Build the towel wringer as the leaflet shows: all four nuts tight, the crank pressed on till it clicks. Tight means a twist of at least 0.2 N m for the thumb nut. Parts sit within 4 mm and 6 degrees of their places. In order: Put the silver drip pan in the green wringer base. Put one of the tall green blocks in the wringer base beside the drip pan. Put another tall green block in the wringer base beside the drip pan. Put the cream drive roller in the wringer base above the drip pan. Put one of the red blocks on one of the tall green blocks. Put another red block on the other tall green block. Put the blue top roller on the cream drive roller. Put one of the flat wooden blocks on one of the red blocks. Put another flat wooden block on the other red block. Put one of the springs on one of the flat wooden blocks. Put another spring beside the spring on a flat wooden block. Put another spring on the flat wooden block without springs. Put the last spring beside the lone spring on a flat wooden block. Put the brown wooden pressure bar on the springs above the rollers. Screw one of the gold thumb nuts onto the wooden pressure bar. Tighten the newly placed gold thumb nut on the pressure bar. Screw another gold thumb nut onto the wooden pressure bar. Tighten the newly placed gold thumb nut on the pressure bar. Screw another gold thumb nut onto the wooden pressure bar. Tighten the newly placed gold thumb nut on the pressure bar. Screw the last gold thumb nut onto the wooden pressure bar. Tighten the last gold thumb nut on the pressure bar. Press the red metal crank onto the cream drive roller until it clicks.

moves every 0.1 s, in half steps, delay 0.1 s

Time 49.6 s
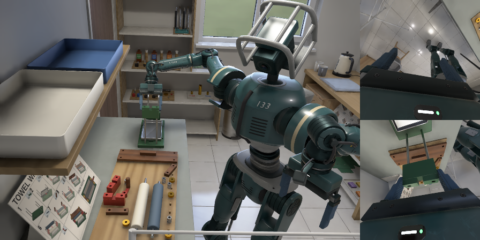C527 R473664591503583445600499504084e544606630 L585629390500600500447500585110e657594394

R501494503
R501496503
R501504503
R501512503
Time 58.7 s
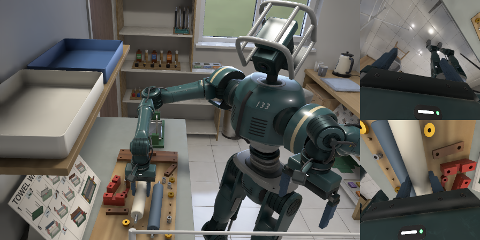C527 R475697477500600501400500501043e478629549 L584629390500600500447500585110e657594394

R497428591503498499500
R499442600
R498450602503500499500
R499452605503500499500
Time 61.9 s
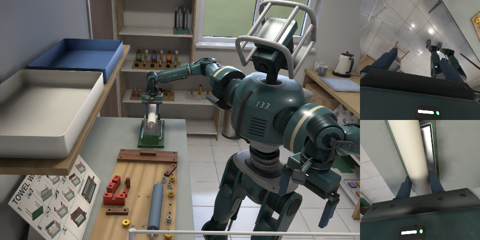C527 R472689623501600500400501496043e544617630 L584628390500600499447500585110e657594394

R501496498
hold
hold
R501496498
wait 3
R500516500
R498534499502500501500
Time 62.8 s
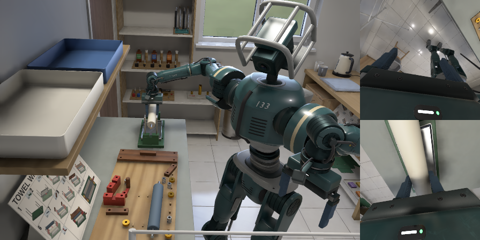C527 R472689623501600500400501496043e544617630 L584628390500600499447500585110e657594394

R500538500
R500532500
R502528501
R501524498e490510498
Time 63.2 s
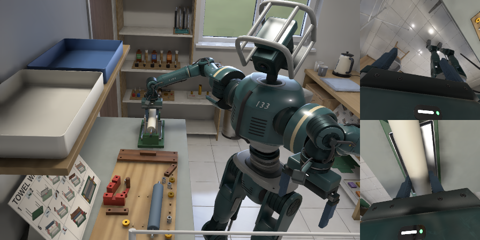C527 R472697623501600501400501496043e542617630 L584628390500600499447500585110e657594394

R500520500
R500514500
R500506500
R501500498
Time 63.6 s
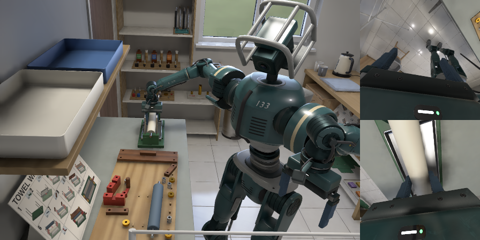C527 R472702623501600501400501496043e540618630 L584628390500600499447500585110e657594394

hold
hold
R500500500500500500511
hold
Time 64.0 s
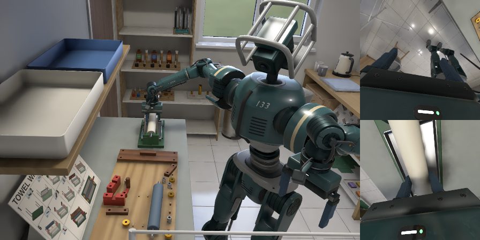C527 R472703623501600501400501496043e540619630 L584628390500600499447500585110e657594394

hold
hold
R499476497
R498430490502498501500
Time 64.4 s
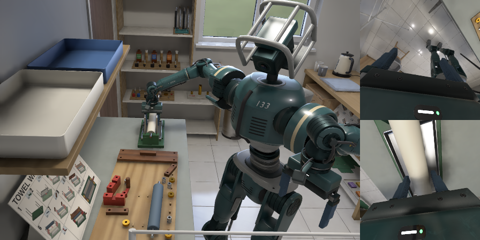C527 R472702623501600501400501496054e540619630 L584629390500600499447500585110e657594394

R493402477504492502540e518492504
R487398459505484502540e508498501
R481408444507478503540
R476416430507474503534
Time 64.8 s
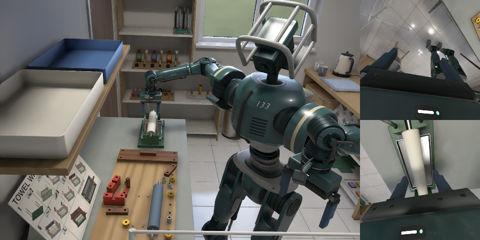C527 R470683617499600504401499488068e543617630 L585628390500600499447500585110e657594394

R473424418510470502500
R472432411509468504500
R474446405509466504500
R477458400508466506500e438500481
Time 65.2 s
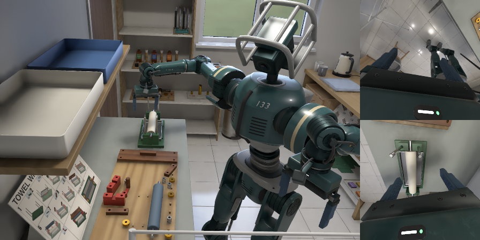C527 R464667599494599509406497467098e535615629 L584629390500600499447500585110e657594394

R479476394507466505500e435500478
R483496390504466506500e433498473
R486516389502468505500
R487532391500470504500
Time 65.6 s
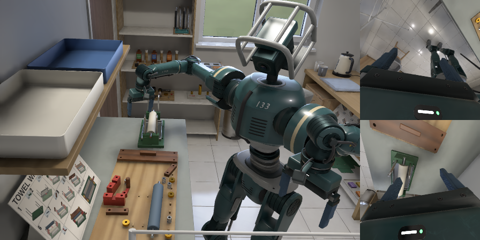C527 R460664577487598512417496444098e522614624 L584629390500600499447500585110e657594394

R483542394499470502500
R483548396500470500500
R480550397498470499500
R477550398497470497500
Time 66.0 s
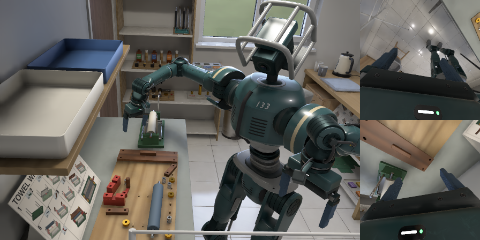C527 R457673554484598509432496427098e506614615 L584628390500600499447500585110e657594394

R475550399497472492500e428504426
R474548401498472490500
R472548400498472490500
R472548400498472490500
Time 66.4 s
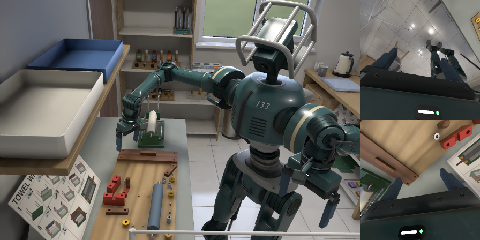C527 R451684533489599504448498415098e491615599 L584629390500600499447500585110e657594394

R471548402498472490500
R471548402498472490500
R472546406496472489500
R474540416498476490500
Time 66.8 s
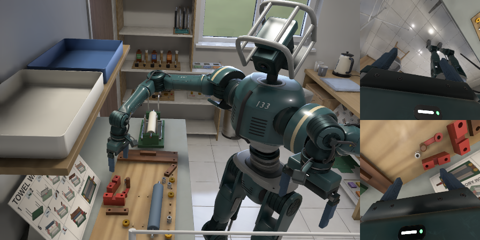C527 R445694512496600502467500406098e481620579 L584628390500600499447500585110e657594394

R481528439499484493500
R493512471499492497500
hold
R499498502
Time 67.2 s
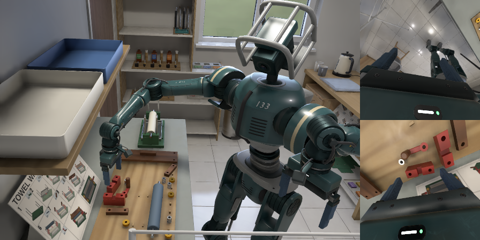C527 R442699501501600501477501403098e478624564 L584629390500600499447500585110e657594394

hold
R497510501
R499528502
R501542503
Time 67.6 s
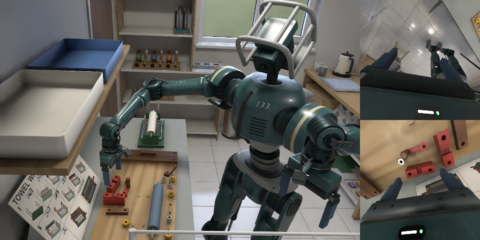C527 R442700501500600500476501403098e478625564 L584629390500600499447500585110e657594394

R500546500
R500536500
R500518500
hold
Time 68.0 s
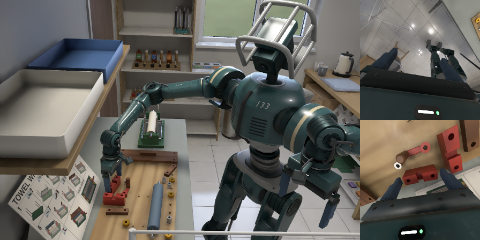C527 R442709501501600501477501403098e478629562 L584629390500600499447500585110e657594394

hold
R500500500500500500460
R500500500500500500460
R500500500500500500460
R500500500500500500460
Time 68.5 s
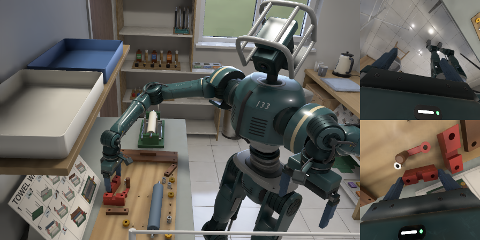C527 R442709501500600501477501403084e479629562 L584629390500600499447500585110e657594394

R500500500500500500490
R500500500500500500490
R500500500500500500490
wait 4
R502454505
R506410516501504503500
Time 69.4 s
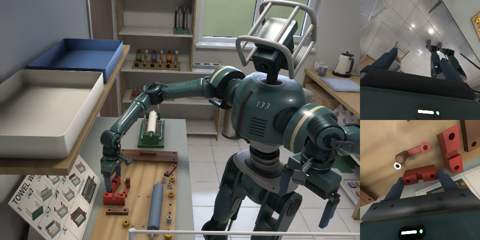C527 R442708502501600501477501403084e479629562 L584629390500600499447500585110e657594394

R513394539502510510500e502442560
R526410564505516513500
R531428584505520513500
R535440594507524514500
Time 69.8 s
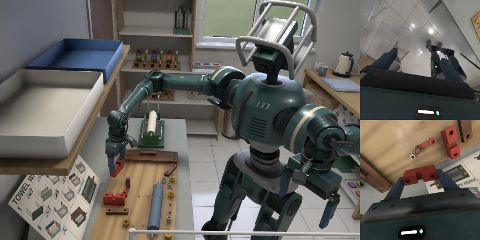C527 R446688511493600503469501405084e479619574 L584629390500600499447500585110e657594394

R535448599507526514500
R536450601507526514500
R533450602506526511500
R529448603505526509500
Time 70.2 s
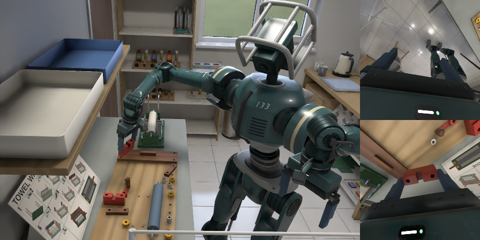C527 R453677532484598510452501412084e488614594 L584629390500600499447500585110e657594394

R526446604505528504500
R523446602504528502500
R520446603503528499500
R519446605501528498500
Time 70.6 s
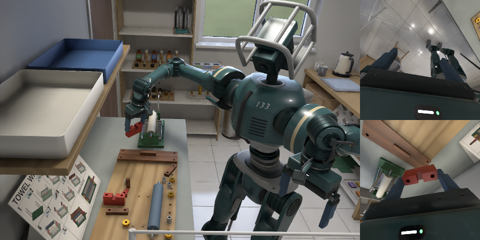C527 R459666553483597515436501424084e501613610 L584629390500600499447500585110e657594394

R517448606499528497500
R517454606498528495500
R515464609498528495500
R514472611497528497500
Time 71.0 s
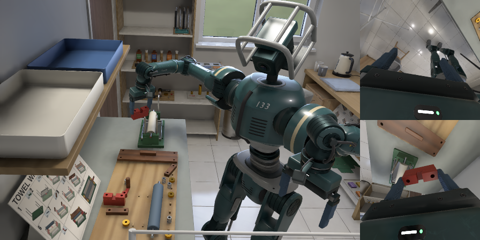C527 R462656576489598517421502438084e516614621 L584628390500600499447500585110e657594394

R513480613495526498500e567518527
R513486613495526498500e564512524
R511492612493526497500e559494520
R511494612493526497500e556474516 Le501502498
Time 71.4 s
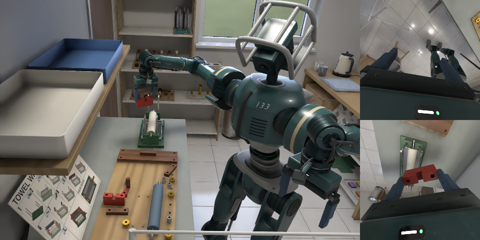C527 R465652600494599514411501455084e530617627 L584628390500600499447500585110e657594394

R511496612494526499500e550474511 Le501494503
R511498612494524499500
R511500612492524499500
R511504612492526499500
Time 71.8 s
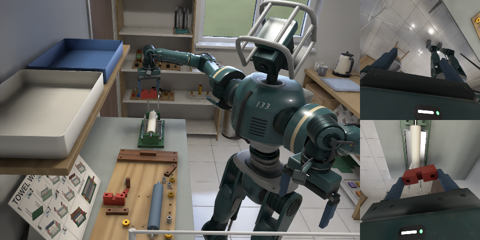C527 R467652624498600509404501472084e541613630 L584628390500600499447500585110e657593394

R510508610492526499500
R511512608492524499500e496504500
R510514596494522499500e487506499
R507514578494518499500
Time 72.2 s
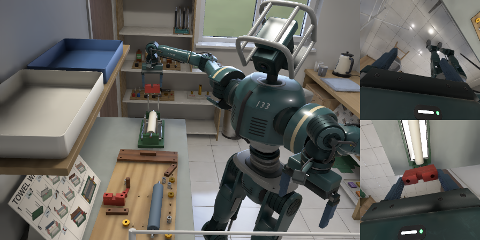C527 R470654647500600502400500490084e542612630 L584628390500600499447500585110e657593394

R503510543
R500504515
hold
R499498497
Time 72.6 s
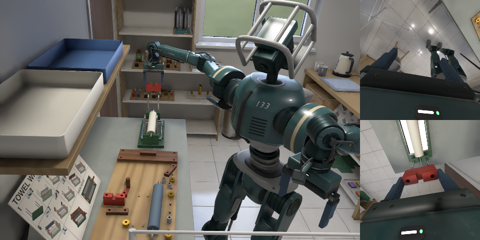C527 R471656655501600500400501496084e540612630 L584628390500600499447500585110e657593394

hold
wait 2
R498498499
hold
hold
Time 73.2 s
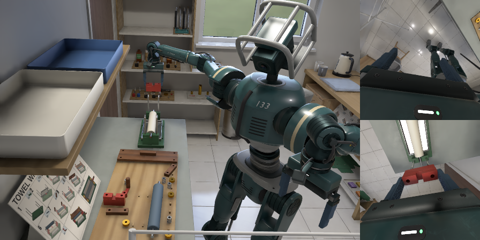C527 R470656655501600500400501496084e540612630 L584628390500600499447500585110e657593394

hold
R501510498
R501522498
R500524500
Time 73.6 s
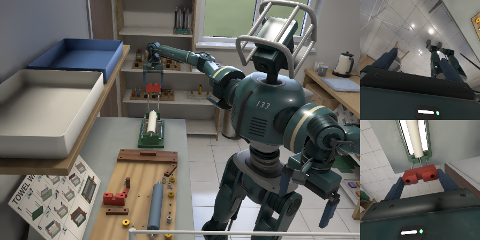C527 R470657655501600500400501496084e540612630 L584628390500600499447500585110e657593394

R500518500
R500516500
R500514500
R502516501
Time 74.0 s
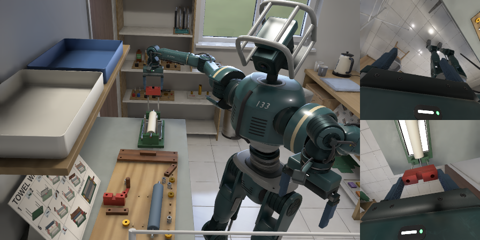C527 R470662655501600500400501496084e540613630 L584628390500600499447500585110e657593394

R500520500
R500522500
R501520498
R500512500
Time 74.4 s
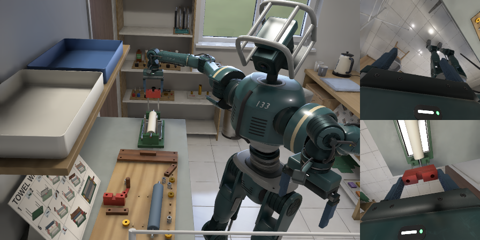C527 R470666655501600500400501496084e541614630 L584628390500600499447500585110e657593394

hold
R500498500
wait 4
R502498501
hold
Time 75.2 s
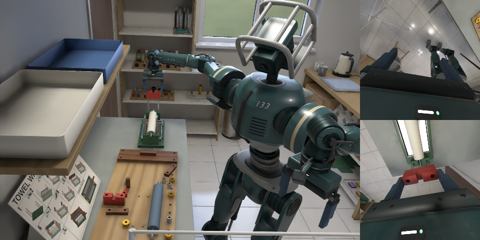C527 R470667655501600500400501496084e541614630 L584628390500600499447500585110e657593394

hold
hold
R500536500e498514499
R500574500e498520499
R499592502e492520499
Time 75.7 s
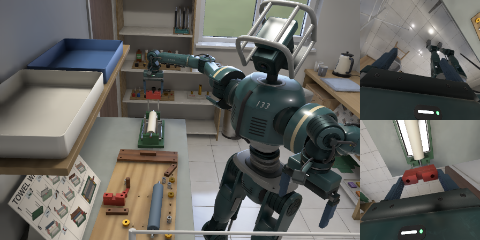C527 R471670655501600500400501496084e541615630 L584629390500600499447500585110e657593394

R500586500e490516498
R500560500
R500532500
R500514500
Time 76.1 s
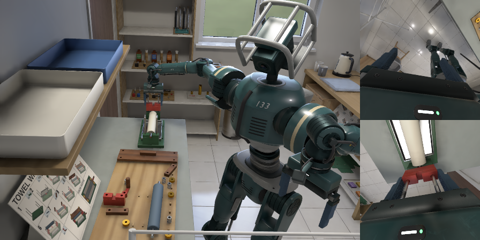C527 R471688655501600500400501496084e539618629 L584628390500600499447500585110e657593394

R500508500500500500512
R500504500
hold
hold
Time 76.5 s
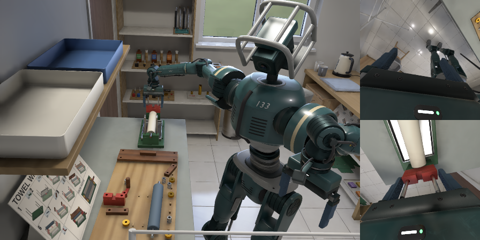C527 R470690655501600500400501496095e539619629 L584629390500600499447500585110e657593394

hold
hold
R502454501
R502408501e518484504
R501388498e512486503
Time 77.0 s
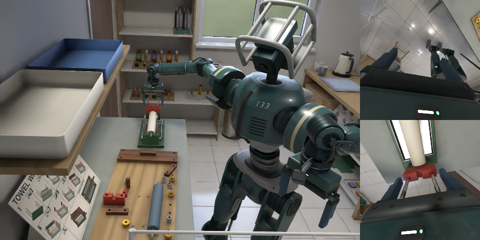C527 R471684655500600500400500496096e539618630 L584628390500600499447500585110e657593394

R500392491500502500503
R493408466499502502500
R487428435498502504500
R483452409498502505500
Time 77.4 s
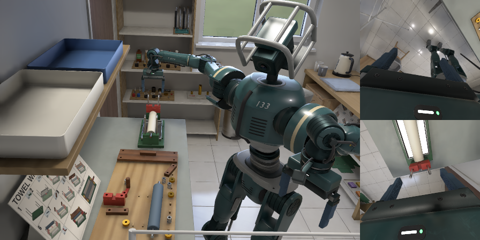C527 R470663651499600500400499497099e542614630 L584628390500600499447500585110e657593394

R481474395498502505500e504504500
R481490391498502505500e498510499
R479498390498502505500
R479504390498502505500
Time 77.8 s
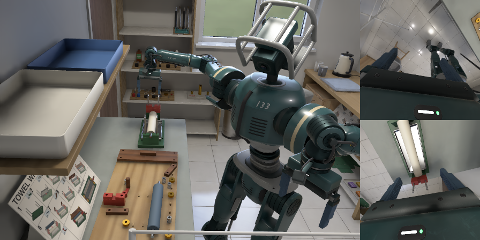C527 R466658629495600499400495498099e543614630 L584628390500600499447500585110e657593394

R480508388498502505500
R481510389497502507500
R483510390495502507500e466504492
R483514390496502505500e460504491
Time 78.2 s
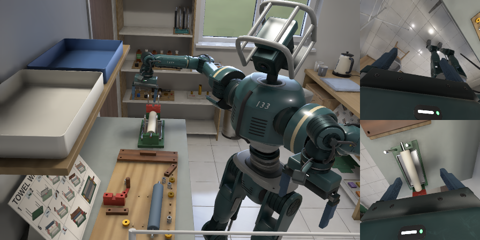C527 R462659605490599498401490500099e539614630 L584629390500600499447500585110e657593394

R484518392498502505500e456500487
R486524393499502506500e452498485
R489526392498502505500
R491530393498500504500
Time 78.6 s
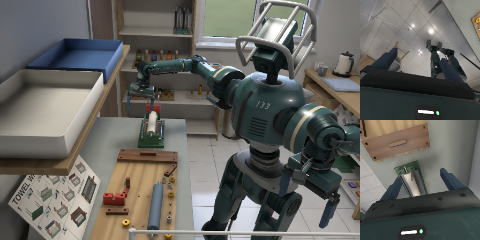C527 R459664582486599497401486502099e529614627 L584629390500600499447500585110e657593394

R492534396498500504500
R492536396
R493538396
R492538396500500500500
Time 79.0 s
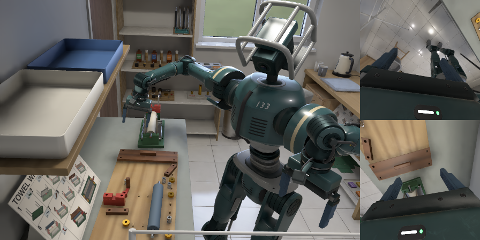C527 R457671560484599497401484502099e516614621 L584628390500600499447500585110e657593394

R489536397501500498500
R487536396502500496500e418504429
R486536398500500496500
R486534398500500496500
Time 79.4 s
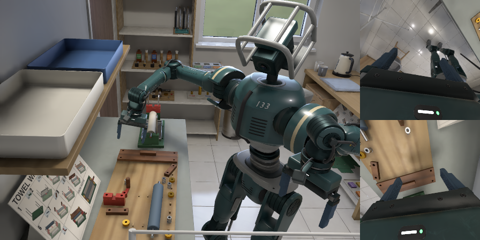C527 R455679538486599498401486502099e498615607 L584628390500600499447500585110e657593394

R486536398501500494500
R485536397501500494500
R485536395501498492500
R486534398501498492500e460514397
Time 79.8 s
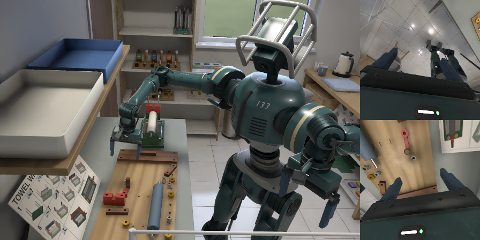C527 R452687516491600499400491502099e485618588 L584629390500600499447500585110e657593394

R486534398501498494500
R485534397501500494500
R486534398501500492500
R486530408501498494500
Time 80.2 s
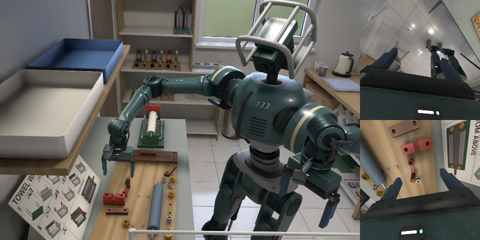C527 R449695494497600500400497502099e478622565 L584628390500600499447500585110e657593394

R489524425500498496500
R493514457
R498504486500500500500
hold
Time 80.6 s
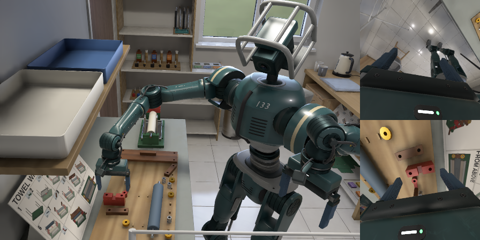C527 R447699481500600501400500501099e478626547 L584629390500600499447500585110e657593394

hold
R499520502
R499540502
R499550502
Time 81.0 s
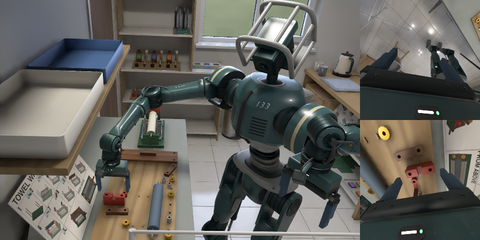C527 R447702481500600501400500501099e478627546 L585629390500600499447500585110e657593394

R498544499
R500528500
hold
hold
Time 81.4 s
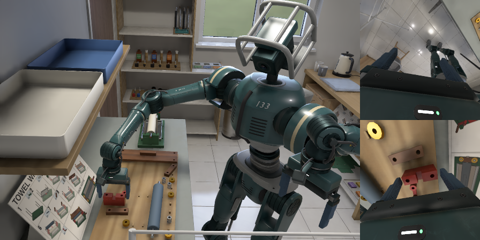C527 R447709481500600501400500501099e479631544 L584628390500600499447500585110e657593394

R500500500500500500460
R500500500500500500460
R500500500500500500460
R500500500500500500460
R500500500500500500490
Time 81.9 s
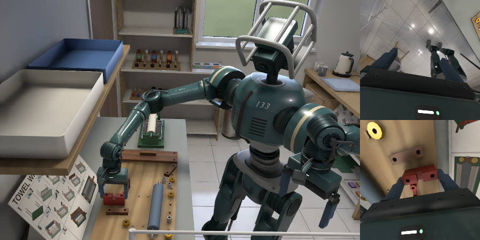C527 R447709481500600501400500501084e479631545 L584629390500600499447500585110e657593394

R500500500500500500490
R500500500500500500490
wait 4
R502458505
R505416513
R512402536499500502500
